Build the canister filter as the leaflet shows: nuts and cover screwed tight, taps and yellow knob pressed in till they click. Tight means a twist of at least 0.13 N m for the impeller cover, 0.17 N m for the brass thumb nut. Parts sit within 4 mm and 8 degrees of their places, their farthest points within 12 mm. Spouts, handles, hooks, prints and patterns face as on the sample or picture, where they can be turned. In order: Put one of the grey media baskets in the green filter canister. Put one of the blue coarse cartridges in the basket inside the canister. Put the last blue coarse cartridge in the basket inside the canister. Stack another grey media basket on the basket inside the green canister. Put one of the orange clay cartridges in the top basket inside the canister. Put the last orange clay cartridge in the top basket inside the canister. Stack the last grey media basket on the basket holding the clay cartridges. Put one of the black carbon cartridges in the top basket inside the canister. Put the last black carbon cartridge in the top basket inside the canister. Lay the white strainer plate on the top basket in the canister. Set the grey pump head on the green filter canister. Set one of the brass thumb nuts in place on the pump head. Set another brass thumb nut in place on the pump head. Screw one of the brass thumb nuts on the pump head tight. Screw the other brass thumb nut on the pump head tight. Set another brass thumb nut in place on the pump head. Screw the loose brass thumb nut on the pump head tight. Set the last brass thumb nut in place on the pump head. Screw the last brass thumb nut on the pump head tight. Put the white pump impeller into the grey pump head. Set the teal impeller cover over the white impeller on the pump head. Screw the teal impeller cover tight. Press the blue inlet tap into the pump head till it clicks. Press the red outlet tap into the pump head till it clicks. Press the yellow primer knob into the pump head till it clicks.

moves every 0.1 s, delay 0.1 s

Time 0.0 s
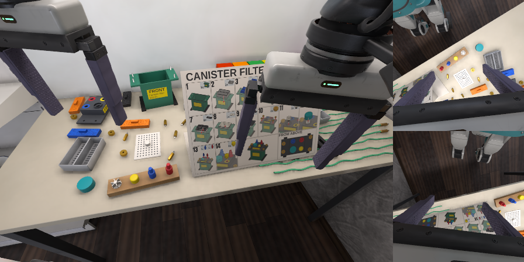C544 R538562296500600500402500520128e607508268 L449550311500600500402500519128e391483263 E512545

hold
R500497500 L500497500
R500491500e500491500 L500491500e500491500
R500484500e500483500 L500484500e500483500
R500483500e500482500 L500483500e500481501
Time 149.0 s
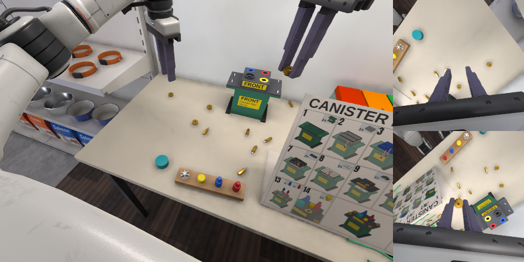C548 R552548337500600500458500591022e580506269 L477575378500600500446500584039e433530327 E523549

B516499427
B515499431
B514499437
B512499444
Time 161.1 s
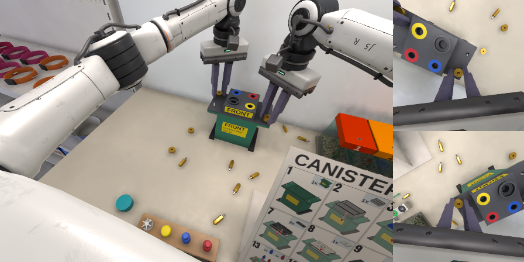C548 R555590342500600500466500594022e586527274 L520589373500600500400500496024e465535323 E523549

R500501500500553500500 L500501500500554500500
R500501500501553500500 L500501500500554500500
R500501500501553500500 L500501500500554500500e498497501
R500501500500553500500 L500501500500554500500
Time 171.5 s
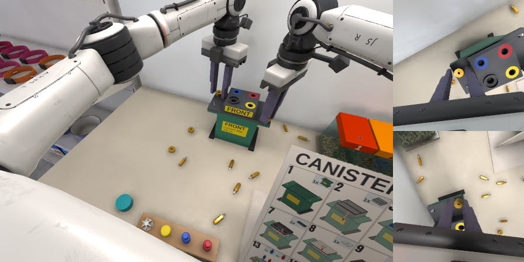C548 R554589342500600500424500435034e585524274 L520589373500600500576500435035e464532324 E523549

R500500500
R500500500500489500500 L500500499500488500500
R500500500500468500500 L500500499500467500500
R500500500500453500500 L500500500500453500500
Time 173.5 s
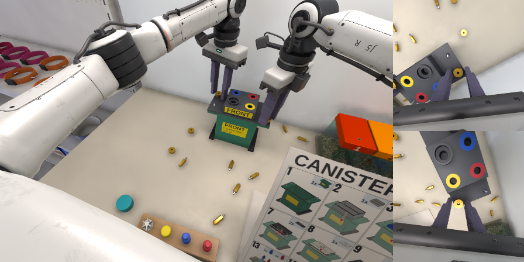C548 R555590342500600500567500574034e586527274 L520590373500600500417500555035e465535323 E523549

R500500500499449500500 L500500500500449500500
R500500501499448500500e498501500 L500500500500449500500e501499500
R500500501500448500500 L500500500500449500500
R500500501500449500500 L499499500500448500500
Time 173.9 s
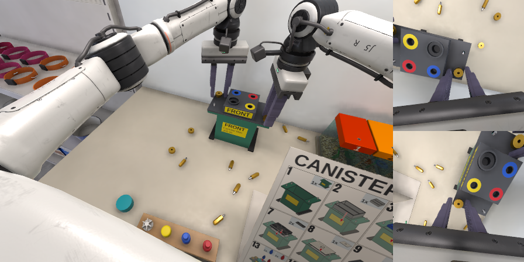C548 R555590342500600500494500600034e586527274 L520590373500600500402500480035e465535323 E523549

R500500500500449499500 L500500500500448500500
R500500500500449499500 L500501500500449500500
R500500500500449500500 L500500499500449500500e497500500
R500500500499448500500 L500500500500449500500
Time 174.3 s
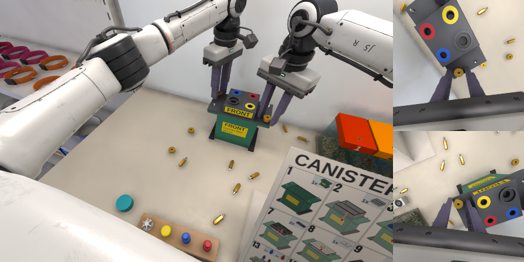C548 R555590342500600500426500567034e586528274 L520590373500600500445500417035e465536323 E523549

R500500500499448499500 L500500500500448500500
R499500501500460499500 L500500500500460499500
R499500501500481500500 L500500500500481500500
hold
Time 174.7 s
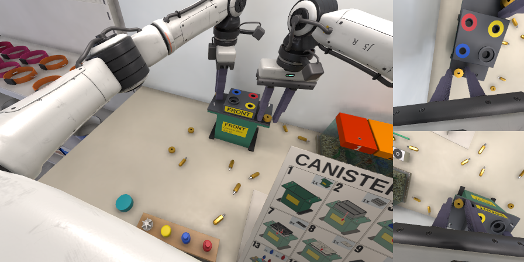C548 R554590342500600500400500508034e585527274 L520589373500600500507500400035e465536323 E523549

hold
R500500500500501500466 L500500500500501500465
hold
hold
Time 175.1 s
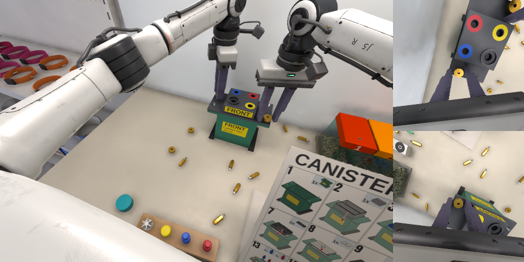C548 R554590342500600500400500508034e585528274 L520589373500600500507500400035e466536323 E523549

hold
hold
R500500500
R500500500500511500500 L500500501501511499500
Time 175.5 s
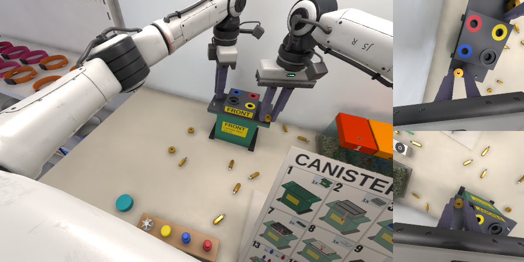C548 R554590342500600500400500508022e585527274 L520589373500600499507499400024e466536323 E523549

R500500500501532500500 L500500501501532499500
R500500500501547500500 L500500501500547500500
R500500500500551500500 L500500501500551500500
R500500500500551501500 L500500501500551500500e500495500
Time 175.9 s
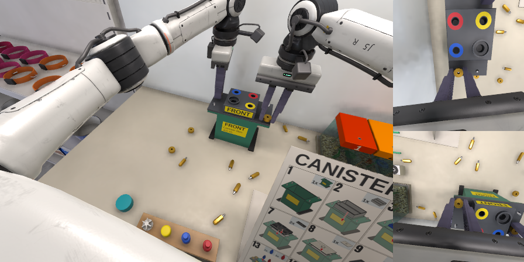C548 R555590342500600500417500556022e585527274 L520589373500600500457500410024e465536323 E523549

R500500500500551501500 L500500501500551500500
R500500499501552501500 L500500501500552500500
R500500500501552500500 L500500501500552500500
R499500500500551501500 L500500501500551500500
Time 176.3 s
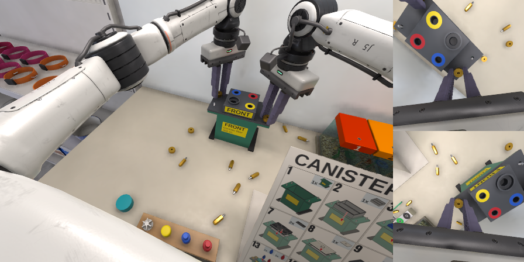C548 R555590342500600500481500598022e586527274 L520590373500600499406500467024e466535323 E523549

R499500500500551501500 L500500501500551500500
R499500500500552500500 L500500500500552500500e498496501
R499500500501552500500 L500500500500552500500
R499500500501551500500 L500500500500551499500
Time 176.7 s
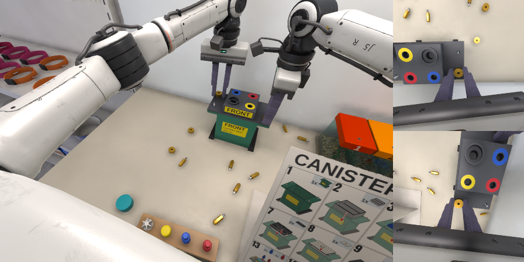C548 R555590342500600499564500577022e586527274 L520590373499600500415500552024e465534323 E523549

R499500500501551500500 L500500500500551499500
R499500500501552500500 L500500500500551500500
R499500501501552500500 L500500500500552500500
R499500501501551500500 L500500500500552500500
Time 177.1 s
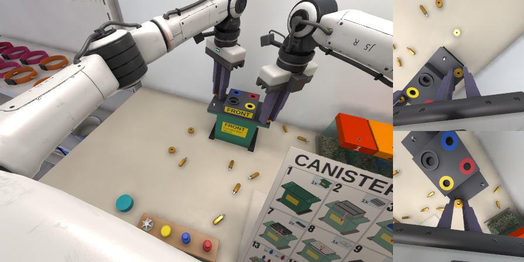C548 R554590342500600499598500518022e586527274 L520590373500600500466500594024e465534323 E523549

R499500501501551500500e500499500 L500500500500551500500e498496500
R499500501501552500500 L500500500500551500500
R499500501501552500500 L500500500500552500500
R500500501501551500500 L500500500500552500500
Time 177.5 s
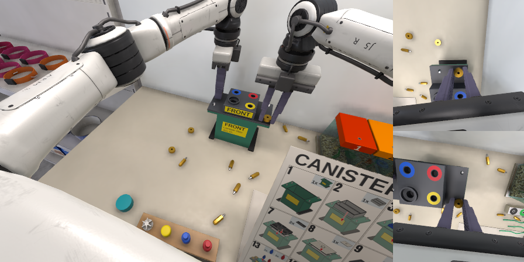C548 R554590342500600499582500443022e585526274 L520590373500600500543500590024e464533323 E523549

R500500501501551500500 L500500500500551500500
R500500501501552501500 L500500500500551500500
R500500501501552501500 L500500500500551500500e499496500
R500500501501551500500 L500500500500552500500
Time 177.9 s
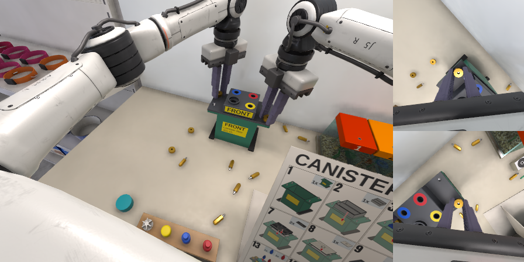C548 R554590342500600500509500400022e586526274 L520590372500600500597500524024e464533324 E523549

R500500501500551500500 L500500500500552500500
R500500501500552500500 L500500500500551500500
R500500501501552500500 L500500500500551500500
R500500500501540500500 L500500500500540500500
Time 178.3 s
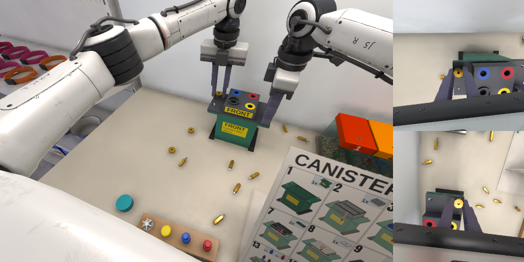C548 R554590342500600500443500418022e585525274 L520590372500600500590500457024e464533324 E523549

R500500500500519500500 L500500500500519500500
hold
R500500500
L500500500500500500500
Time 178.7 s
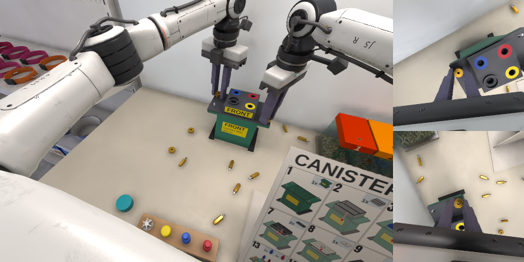C548 R554590342500600500424500435022e585525274 L520590372500600500576500435024e463533324 E523549

hold
hold
R500500500500500500512 L500500500500500500511
hold
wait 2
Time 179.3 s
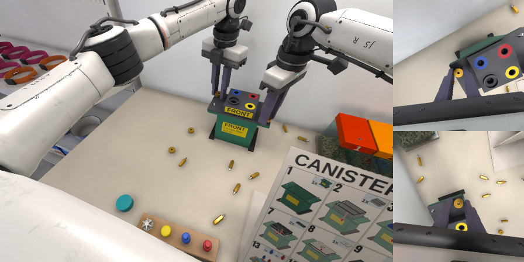C548 R554590342500600500424500435034e585525274 L520590372500600500576500435035e463533324 E523549

hold
hold
R500500500500488500500 L500500500500488500500
R500500500500467500500 L500500500500467500500e501498500
R500500500500453500500e501499499 L500500500500453500500
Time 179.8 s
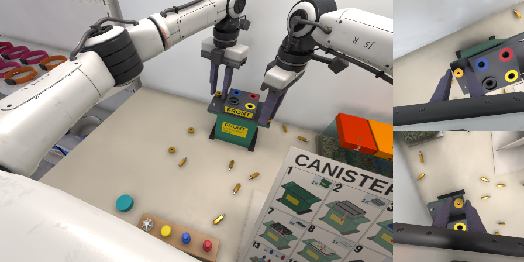C548 R554590342500600500441500419034e585525274 L520590372500600500589500454035e464532324 E523549

R500500499500449500500 L500500500500449500500
R500500499500449500500 L500500500500449500500
R500501500500449500500 L500500500500449500500
R500500500500449500500 L501500500500449500500
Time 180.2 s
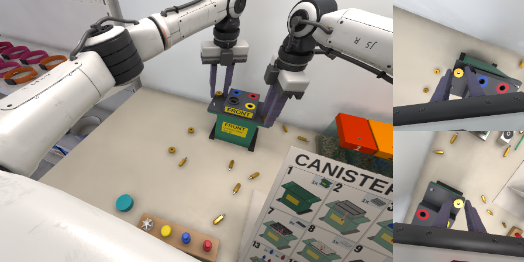C548 R554590342500600500514500401034e586525274 L520590373500600500596500530035e464533324 E523549

R500499500500449499500 L501500500500449500500
R501500500500448499500e499500501 L500500500500448500500e502498500
R500500500500448500500 L500500500500448500500
R500500500500449500500 L500500501500449500500
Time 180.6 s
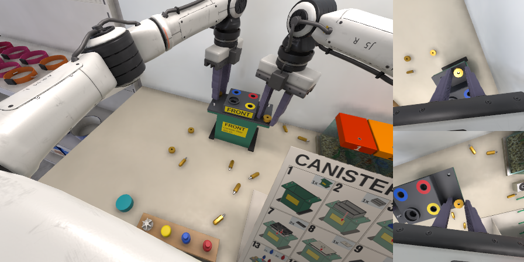C548 R554590342500600500580500440034e586525274 L520590373500600500546500589035e464533323 E523549

R501500499500449500500 L501500500500449500500
R501500500500449500500 L500500500500448500500
R501500500500448500500 L500500500500448500500
R500500500500448500500e501501499 L499500501500449500500e501498500
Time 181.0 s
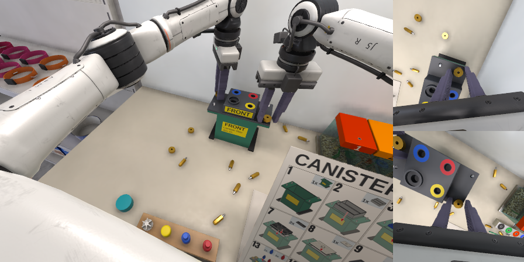C548 R554590342500600500599500515034e586526274 L520590373500600500470500595035e465534323 E523549

R500500500500449500500 L499500500500449500500
R500500500500449500500 L499500500500448500500
R500500500500448499500 L500500500499449500500
R500500501500448499500 L500500500500449500500
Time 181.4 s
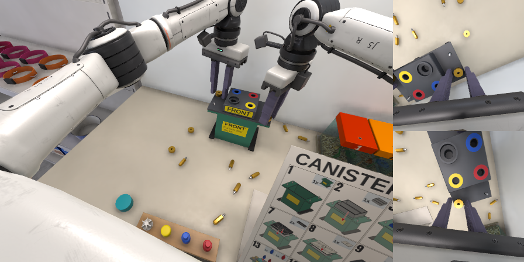C548 R555589342500600500551500586034e586526274 L520589373500600500407500538035e466534323 E523549

R500500501499449500500 L500500500500449500500
R500500500499449500500 L499501500500448500500e498499501
R500500500500449500500 L500501500500448500500
R501500500500449500500 L500499500500449500500
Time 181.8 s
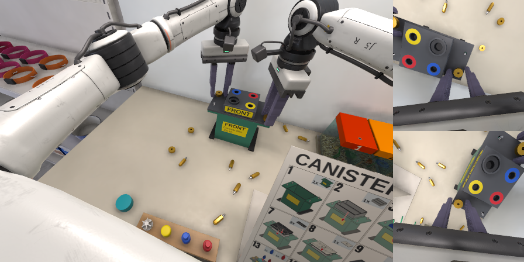C548 R555590342500600500476500597034e586527274 L520590373500600500408500461035e465534323 E523549

R501500500500448500500 L500500500500449500500
R500500501500448499500 L500500500500449500500
R499500501500449499500 L500500499500449500500
R499500500500449500500 L500500499500448500500
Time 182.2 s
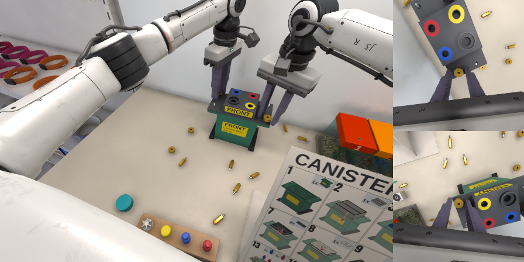C548 R555590342500600500420500560034e586527274 L520589373500600500453500412035e466536323 E523549

R500500500500449500500 L500500500500448500500e498500500
R500500500500460499500 L500500500500460500500
R500500500500481499500 L499500500501481500500
hold
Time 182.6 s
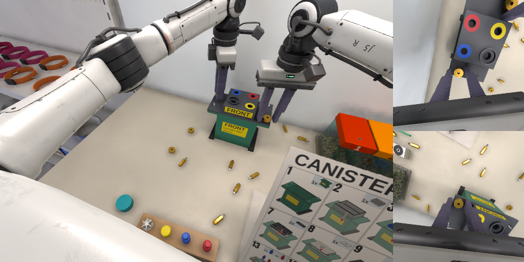C548 R554590342500600500400500508034e586528274 L520590373500600500508500400035e465537323 E523549

R500500500500500500500
R500500500500500500466 L501500501500501500465
hold
L500500500
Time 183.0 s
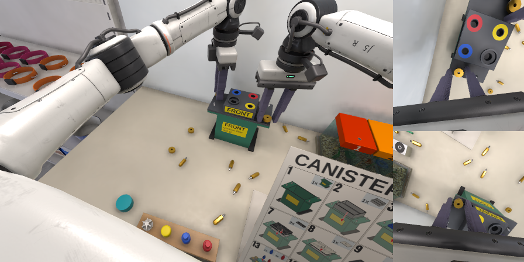C548 R554590342500600500400500508034e586527274 L520590373500600500507500400035e465536323 E523549

hold
hold
hold
R500500500500512500500 L500500500500511500500
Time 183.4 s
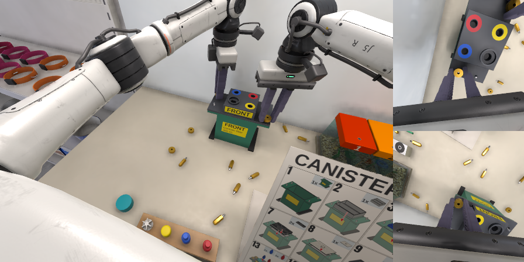C548 R554590342500600500400500508022e586528274 L520590373500600500507500400024e465537323 E523549

R500500500500534501500 L500500501500531500500
R500500500500549501500 L500500501500545500500
R500500500500553501500 L500500501500549500500
R500500500500554501500 L500500501500549500500
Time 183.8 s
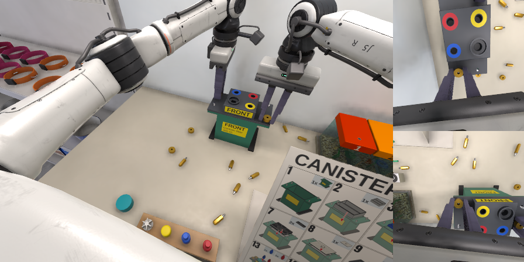C548 R555590342501600500425500566022e585527274 L520590373500600500450500413024e465536323 E523549

R500500500500554501500 L500500501500549500500
R500500500501554501500 L500500501500549500500e500494501
R500500500501554500500 L500500501500549500500
R500500500501554500500 L500500501500549500500
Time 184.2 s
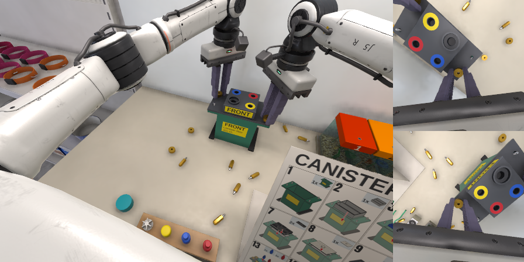C548 R555590342500600500498500600022e585527274 L520590373500600500404500471024e465535323 E523549

R500500500501553501500 L500500501500549500500
R500500500501553501500 L500500501500550500500
R499500500500554500500 L500500500500550500500
R499500500500555500500 L500500499500550500500
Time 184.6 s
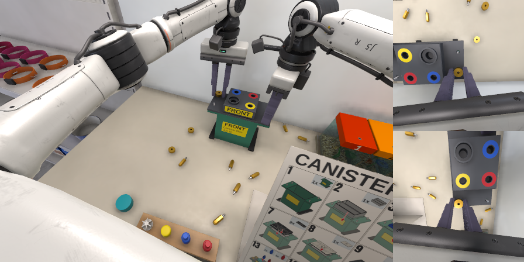C548 R554590342500600500571500571022e586527274 L520590373500600500410500544022e465534323 E523549

R499500500501555500500 L500500500500550500500e500497501
R500500500501556500500 L500500500500550500500
R499500500500556501500 L500500500501550500500
R499500500500556501500 L500500500501551500500
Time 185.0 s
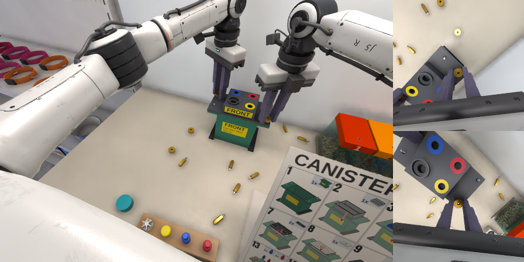C548 R554590342500600500599500486023e586526274 L520590373500600500472500596024e465534323 E523549

R499500500500555500500 L500500500500551500500
R499500500500555500500e499498500 L499500500500551500500e499496500
R499500501500556500500 L499500500500550500500
R500500501500543500500 L500500500500539500500
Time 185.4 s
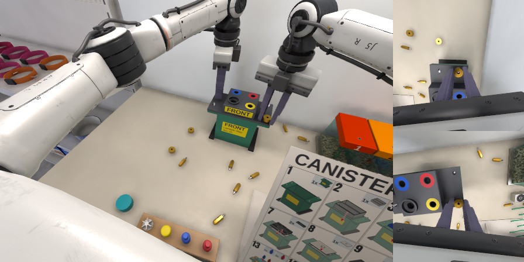C548 R554590342500600500565500424023e586525274 L520590373500600500537500593024e465533323 E523549

R500500501500520500500 L501500500500519500500
hold
hold
L500500500500513500500
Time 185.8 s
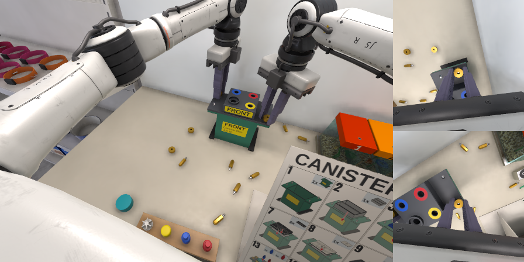C548 R554590342500600500551500414022e585525274 L520590373500600500552500585024e465533323 E523549

L500500500500523500500
L500500500500517500500
hold
hold
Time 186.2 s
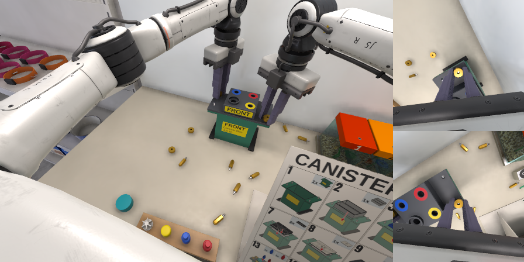C548 R554590342500600500551500414022e585525274 L520590372500600500570500571023e465533323 E523549

R500500500500512500500
R500500501500521500500
R500500501500517500500
hold
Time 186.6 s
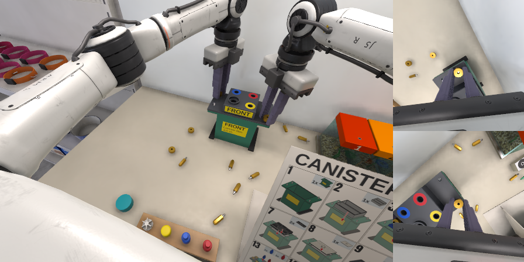C548 R554590342500600500534500406023e585525274 L520590372500600500570500571023e465533323 E523549

hold
R499500500501502500511 L500500501500499500512
hold
hold
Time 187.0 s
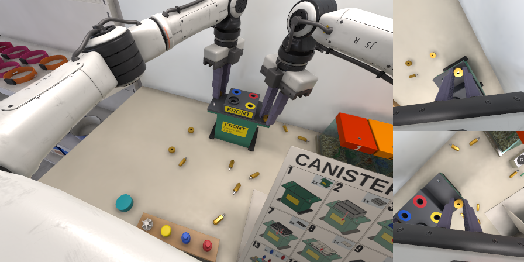C548 R554590342500600500533500406023e586525274 L520590372500600500570500571023e465533323 E523549

hold
hold
R501500500
hold
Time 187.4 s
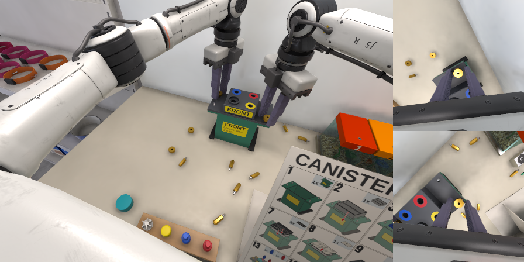C548 R554590342500600500532500405034e586525274 L520590373500600500570500572035e465533323 E523549

hold
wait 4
R500498500 L499499500
R501490500500498500500 L499491500
R503481500500496500505 L497482501500498500505
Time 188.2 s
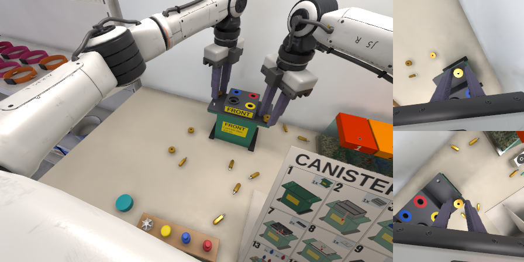C548 R554588342500600500533500406034e586524273 L520588373500600500570500572035e465532323 E523549

R510480499500491500500 L488480503500492500500
R518483499499485500500 L479484505500486500500
R524488499499481500500 L472492504500483500500
R526494498500481500500 L470500501500483500500e466503506
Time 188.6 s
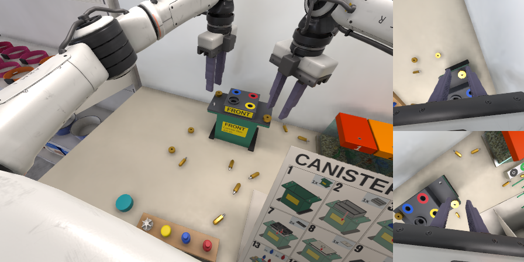C548 R561581342500600500552500415039e588521272 L512581374500600500555500583040e458530325 E523549

R528501498500481500500 L472511496500483500500e464508505
R527507499500481500500 L477519492500483500500
R523515499500481500500 L482525489499483500500
R519521499500481500500 L486527488499483500500
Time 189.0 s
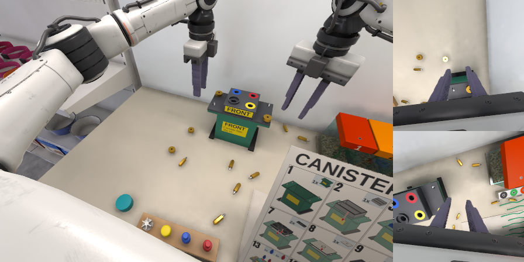C548 R573583341499600500574500433039e594523269 L501588371500600501532499595040e443535326 E523549

R515524499500481499500 L489528487499483500500
R512526499500482499500 L491529487500483500500
R510527499500482500500 L492530487500483500500
R509527500500481500500 L493530487499483500500
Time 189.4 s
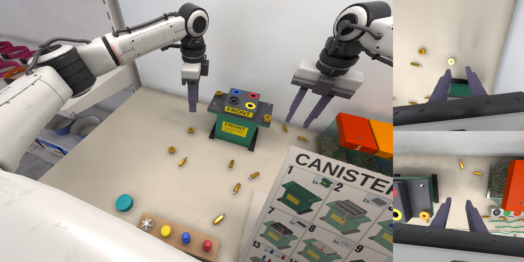C548 R579595341500600500590500457039e597529268 L497601365500600501506499600040e434543325 E523549

R508527500500481500500 L495531488499483500500
R506527500500482500500 L496530490500484500500
R504524500500484500500 L498525493500487500500
R502519500500487500500 L499518497500491500500e497505498
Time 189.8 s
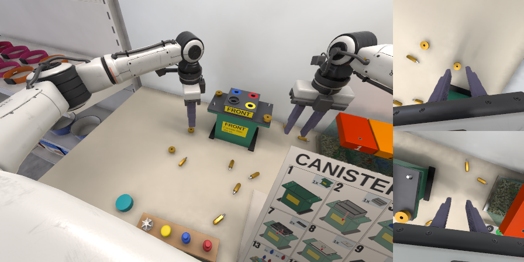C548 R581606340500600500599500483039e598534268 L495614361500600500482500598040e431550323 E523549

R501511500500493500500 L499509499500495500500
hold
L500500500
hold
hold
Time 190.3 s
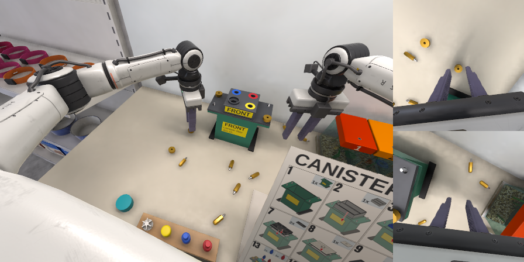C548 R582609340500600500599500489039e598536268 L495617361500600500478500598040e430551323 E523549

hold
L500506500
L500512500
L500515500
L500513500
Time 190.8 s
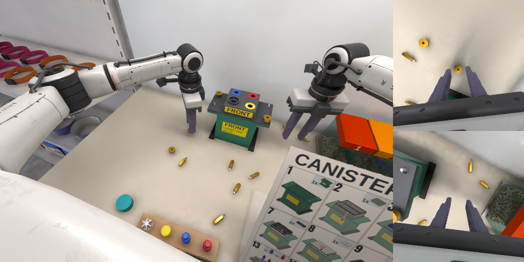C548 R582609340500600500599500489039e598536268 L495620361500600500478500598040e431552323 E523549

L500511499
L501509500
L500505500
hold
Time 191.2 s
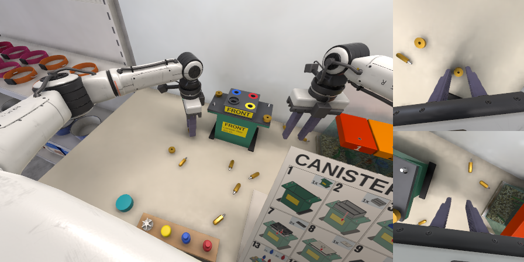C548 R582609341500600500599500489039e598536268 L495625361500600500478500598040e431554322 E523549

L500500500
L500500500500500500460
hold
hold
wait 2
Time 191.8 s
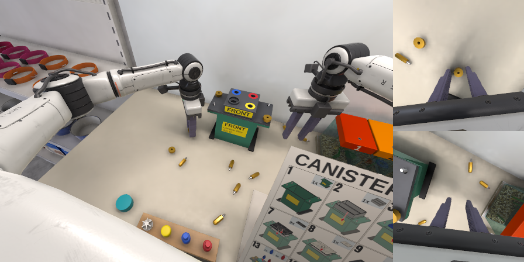C548 R582609341500600500599500489039e598536268 L495625361500600500478500598023e431554322 E523549

hold
hold
hold
L500491500500499500500
L500481501500497500500
